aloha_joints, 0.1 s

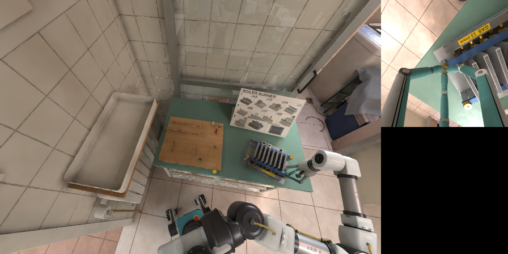R joints 106 137 -90 103 -95 96 166, 112 -665 78, -1 0 -100, 94 -35 0, 8, tips 0 -11 200, 8 6 200, -9 5 200. Torso joints 244. Base. Camera 154 -33 992, 47 -18 -86, -36 -93 0
[1.846, 2.392, -1.573, 1.792, -1.659, 1.683, 2.891, 0.05, 0.000, -0.011, 0.200, 0.008, 0.006, 0.200, -0.009, 0.005, 0.200, 0.244, 0.000, 0.000, 0.000]

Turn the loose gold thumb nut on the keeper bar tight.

[1.845, 2.392, -1.573, 1.791, -1.656, 1.682, 2.895, 0.06, 0.000, -0.010, 0.200, 0.011, 0.006, 0.201, -0.011, 0.007, 0.200, 0.244, 0.000, 0.000, 0.000]
